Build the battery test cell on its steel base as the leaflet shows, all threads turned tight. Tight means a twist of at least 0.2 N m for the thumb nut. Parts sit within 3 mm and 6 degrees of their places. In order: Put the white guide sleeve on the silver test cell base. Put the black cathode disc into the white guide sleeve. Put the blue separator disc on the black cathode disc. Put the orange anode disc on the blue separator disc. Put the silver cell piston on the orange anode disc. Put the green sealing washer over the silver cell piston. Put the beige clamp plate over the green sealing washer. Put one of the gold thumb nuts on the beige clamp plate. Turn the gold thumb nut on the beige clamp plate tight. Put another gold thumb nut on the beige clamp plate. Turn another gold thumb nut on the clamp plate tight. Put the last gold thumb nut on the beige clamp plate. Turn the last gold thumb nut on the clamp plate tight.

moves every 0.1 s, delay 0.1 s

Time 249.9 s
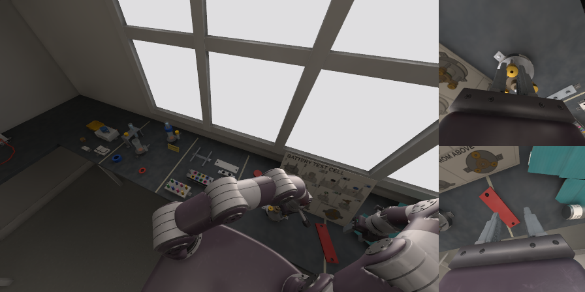C549 R649699294499600500586501448050e613584273 L583712319501600500402501482024e538604304

L498499499500542500500
L498499499500552500500
L498499499500554500500
L498499499500554500500
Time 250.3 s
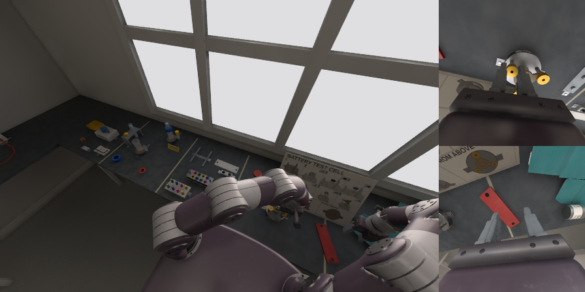C549 R649699293499600500586501448050e613584273 L583712319501600500409501541024e538604304

L497499499500554500500
L497499499500554500500
L497499499500555500500
L497499499500555500500
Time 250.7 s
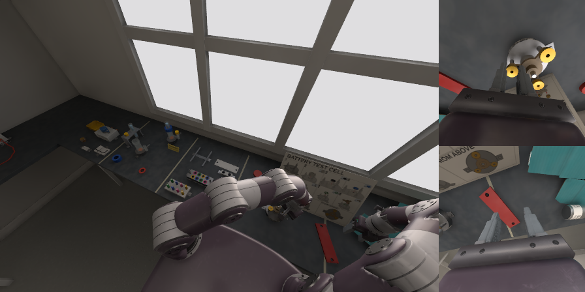C549 R649699293499600500586501448050e613584273 L583712319501600500465500593024e538603304

L497499499500554500500
L497499499500554500500
L497499499500554500500
L497499499500554500500
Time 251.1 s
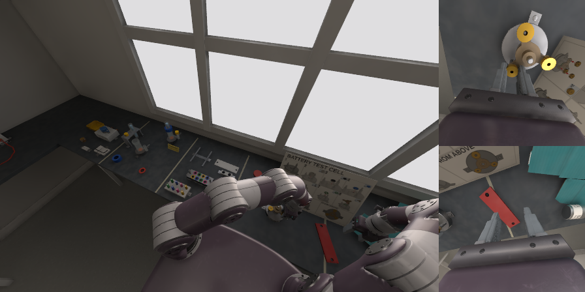C549 R649699293499600500586501448050e613584273 L583712319502600500542499591024e538603304

L497499500500554501500
L497499500500554500500
L497499500500555500500
L498499499501555500500
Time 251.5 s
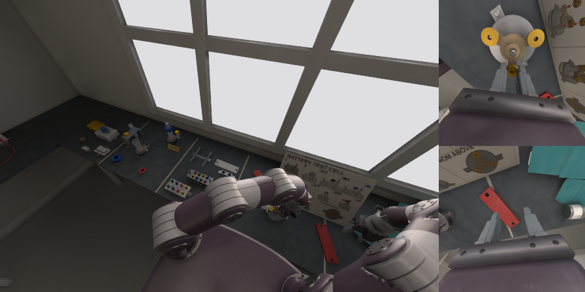C549 R649699294499600500586501448050e613584273 L583712319501600499594499535024e538603304

L498499499501555500500
L498499499500555500500
L497499499500551500500
L498499499500533500500
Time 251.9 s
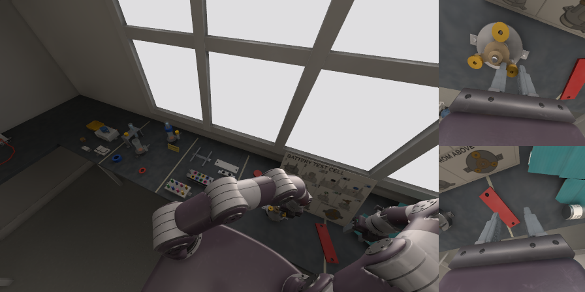C549 R649699293499600500586501448050e613584273 L583712319501600500591499458026e538604304

L498499500500513500500
L498499500
hold
hold
L498499500500522500500
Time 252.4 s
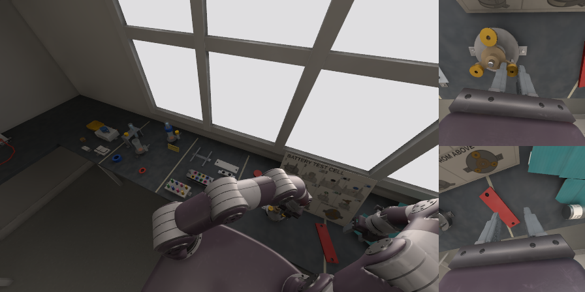C549 R649699294499600500586501448050e613584273 L583712319501600500581499441024e538603304

L498499500500540500500
L498499500500531500500
L498499500500513500500
hold
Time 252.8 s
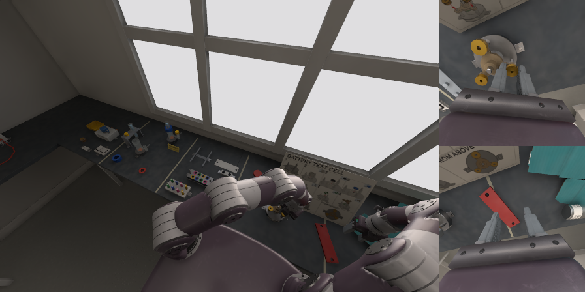C549 R649699294499600500586501448050e613584273 L583712319501600500554499416025e538604304

hold
hold
L498499500500501500510
L498499500500500500505
hold
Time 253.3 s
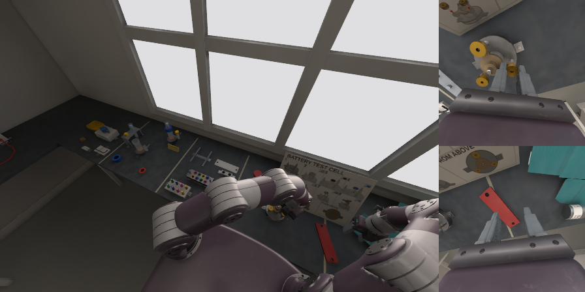C549 R649699294499600500586501448050e613584273 L583712319501600500552499415032e538604304

hold
hold
hold
L499490499
L499481500
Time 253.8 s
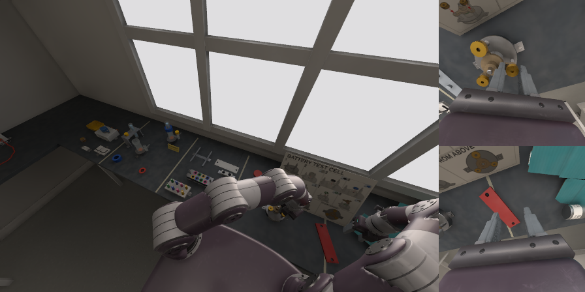C549 R649699294499600500586501448050e613584273 L583712319500600500552499415030e538604304

L497470502500495500500
L492464505500489500500
L482464513500484500500
L473470522500482500520
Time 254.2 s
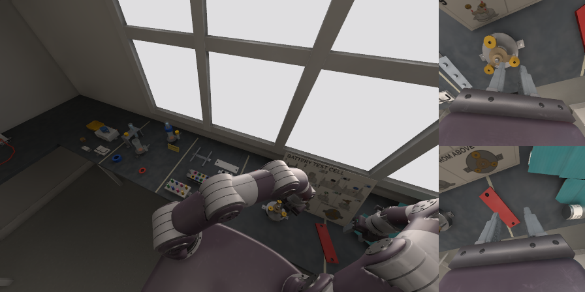C549 R649699294499600500586501448050e613584273 L581700320501600500561499420030e536594304

L464480530500482500500
L459488534500483501500
L455494536500484501500
L456497537500485501500
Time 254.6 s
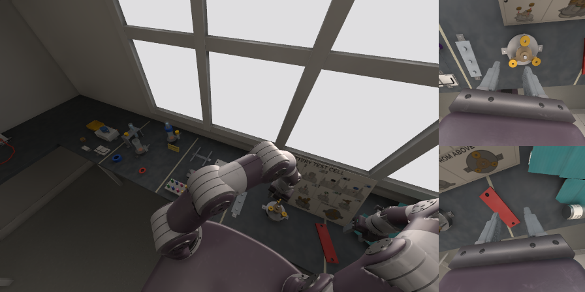C549 R649699294499600500586501448050e613584273 L567692333502600500579499438050e528582311

L455499537500485501500
L455500537501484501500
L455500537501483501500
Re499501500 L455500537500484501500e478496527
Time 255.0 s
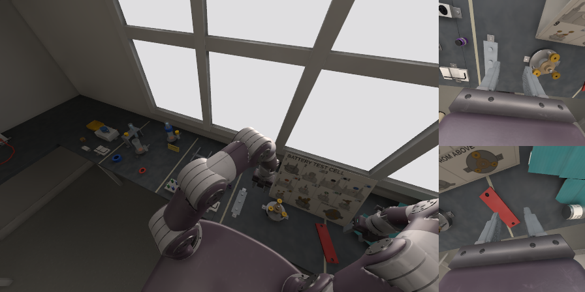C549 R649699293499600500586501448050e613584273 L549692349501600500590499457050e518579321

L455499537500484500500
L455500537501485500500
L455501537501486501500
L456503536500487501500
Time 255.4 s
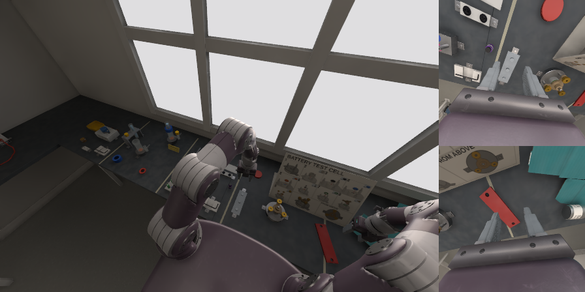C549 R649700293499600500586501448050e613585272 L531693364501600500598499478050e508578331

L459506534500485501500
L464510530501484501500
L474512521501485501500
L484513511501488500500
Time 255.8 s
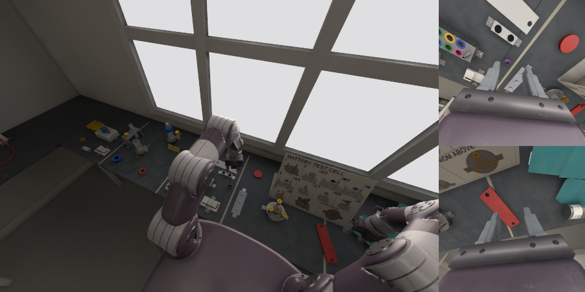C549 R649699293499600500586501448050e614585272 L516696377501600500600499499050e499582340

L493509504501492500500
L497503501
hold
hold
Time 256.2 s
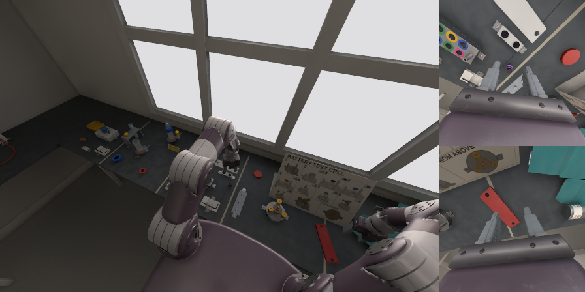C549 R649699293499600500586501448050e614585272 L514699379501600500600499509050e496585343

hold
hold
hold
hold
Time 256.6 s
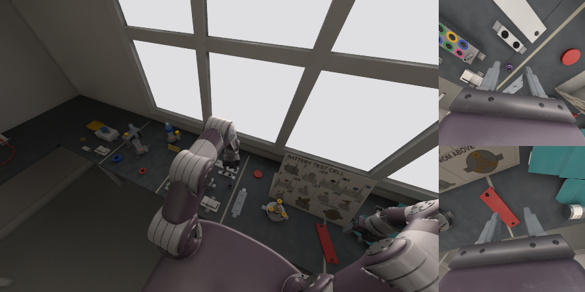C549 R649699293499600500586501448050e614585272 L514699379500600501600499509050e496585343

hold
hold
hold
hold
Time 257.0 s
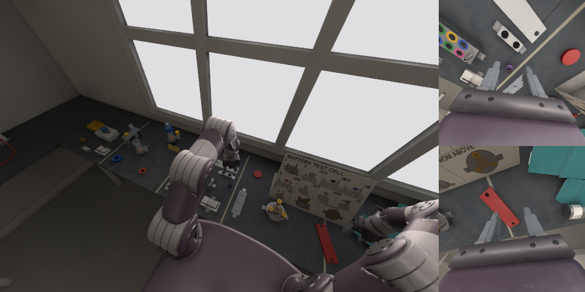C549 R649699293499600500586501448050e614585272 L514699379500600501600499509050e496585343

done
